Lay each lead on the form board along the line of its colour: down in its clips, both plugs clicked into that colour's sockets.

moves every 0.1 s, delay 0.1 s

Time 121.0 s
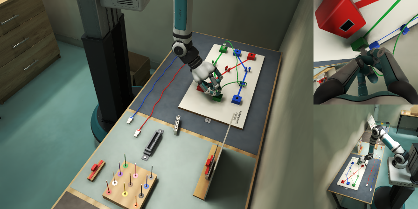C547 R562684443565568466562427472021t500529598i512501644m506488615r495488615l486498645e511541477

R501501499
R498502500
R496504502
R496505503
R496506503
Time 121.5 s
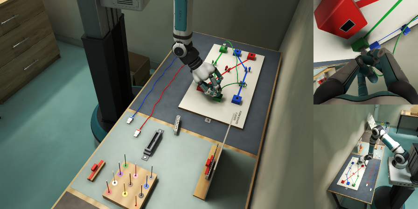C547 R562685442565568466562427472021t500529598i512503643m506488615r495488615l486499645e511542477

R496507503
R497507502
R498506502
R499504501
R500500501
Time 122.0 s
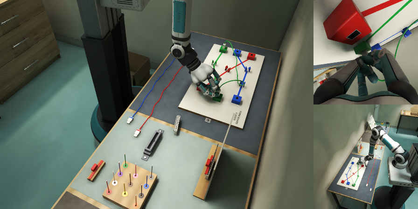C547 R561687443565567466562426472021t500529598i511505641m506488615r495488615l486502644e511544476

R501497501
R501497501
hold
hold
R499500501
